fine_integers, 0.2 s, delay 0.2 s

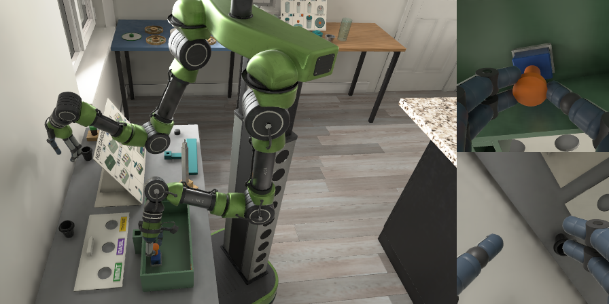R 551 -303 1043, 1 0 -100, -61 79 0, 53, tips 0 -36 145, 12 34 147, -12 34 147. L 393 113 871, -2 -5 -100, 64 77 -5, 21, tips 0 19 145, 12 -19 146, -12 -19 146. Base. Camera 613 828 1916, -44 -63 -64, -85 53 6
55120,-30322,104276,-10057,29685,3,5286,0,-3555,14531,1152,3439,14669,-1151,3443,14681,39322,11300,87063,-10601,-29522,783,2054,0,1875,14453,1151,-1863,14605,-1151,-1916,14619,0,0,0

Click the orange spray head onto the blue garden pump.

55123,-30323,104266,-10057,29685,10,5365,0,-3524,14535,1152,3426,14673,-1151,3431,14686,39278,11321,85929,-10608,-29531,771,571,0,413,13899,1152,-483,14118,-1151,-535,14135,-12,1,0
